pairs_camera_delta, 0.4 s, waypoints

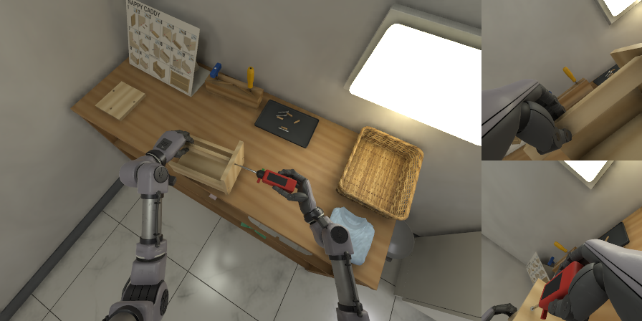R 128 66 695, -92 -36 16, 39 -84 37, 36, tips 13 19 124, 22 69 125, 5 71 125, -13 72 121, -32 65 109. L -192 -51 762, 20 0 98, -40 91 8, 11, tips 14 -35 124, 22 -61 126, 5 -60 126, -12 -62 122, -31 -60 108. Base. Head 0 66. Camera 1608, 0 -41 -91

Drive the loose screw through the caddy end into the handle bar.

R: position x=-5 y=-2 z=+2 rotation rx=-1.5 ry=-0.8 rz=+0.3 grip=-15 thumb thumb_x=+17 thumb_y=+50 thumb_z=-24 index index_x=-2 index_y=-25 index_z=-9 middle middle_x=-1 middle_y=-17 middle_z=-6 ring ring_x=-2 ring_y=-6 ring_z=-1 little little_x=+0 little_y=+0 little_z=+0 | L: position x=+3 y=+0 z=-1 rotation rx=+1.5 ry=+1.2 rz=-0.4 grip=-11 thumb thumb_x=+10 thumb_y=-44 thumb_z=-25 index index_x=-3 index_y=+34 index_z=-19 middle middle_x=+0 middle_y=+14 middle_z=-8 ring ring_x=+0 ring_y=+8 ring_z=-3 little little_x=+13 little_y=+1 little_z=-1 | base forward=+0 left=+0 turn_left=+0.0
